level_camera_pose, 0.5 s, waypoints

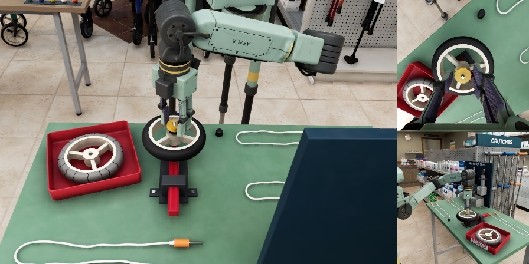R -27 547 624, 0 100 0, 84 0 -55, 42. Camera 670, 4 68 73, 100 -6 0
R493637406500600500584500445042

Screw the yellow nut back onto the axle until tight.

R493637406500600500585500552042
